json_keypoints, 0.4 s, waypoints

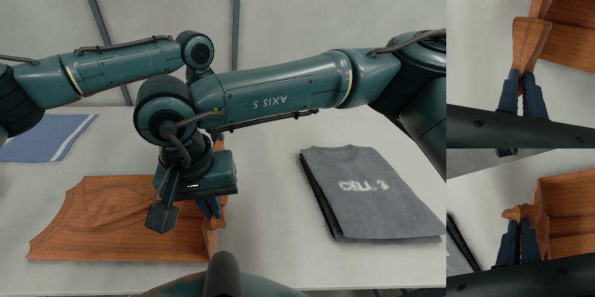R 295 18 1021, 0 -21 -98, -1 98 -21, 4. L 510 16 1023, 1 -19 -98, 1 98 -19, 8. Base. Head 0 42. Camera 113 0 1335, 74 0 -67, 0 -100 0
{"right": {"points": [295.7, 43.0, 1138.5, 295.5, 6.5, 1023.6, 295.3, 29.9, 1018.6]}, "left": {"points": [508.1, 38.7, 1140.5, 509.7, 30.1, 1020.0, 509.5, 2.8, 1025.2]}, "base": [0.0, 0.0, 0.000], "head": [0.001, 0.734]}

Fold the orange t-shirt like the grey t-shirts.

{"right": {"points": [295.5, 13.4, 1138.6, 295.1, -22.1, 1023.5, 295.0, -1.5, 1019.1]}, "left": {"points": [507.2, 8.3, 1140.6, 508.9, -0.7, 1020.2, 508.7, -27.5, 1025.3]}, "base": [-0.1, 28.9, 0.002], "head": [0.001, 0.735]}
